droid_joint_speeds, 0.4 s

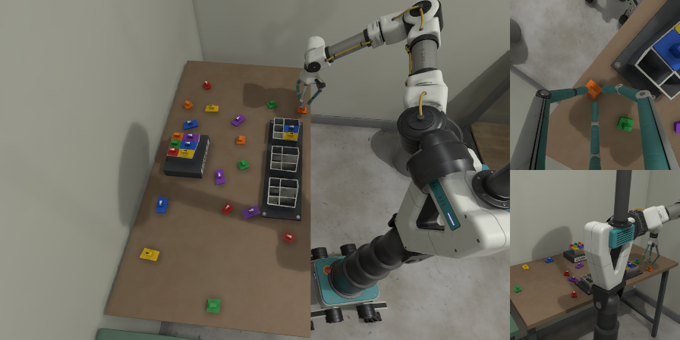R joints 61 116 -97 105 95 -56 -12, 157 -731 933, 0 1 -100, 100 -4 0, 32, tips 0 -22 199, 19 11 199, -19 11 199. Torso joints 473. Base. Camera 503 196 1946, -6 -50 -86, -99 12 0

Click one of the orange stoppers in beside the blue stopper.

[-0.04, -0.13, -0.16, -0.12, 0.01, 0.21, 0.18, 0.82, 0.000, 0.000, 0.000, 0.000, 0.000, 0.000, 0.000, 0.000, 0.000, 0.000, 0.000, 0.000, 0.000]
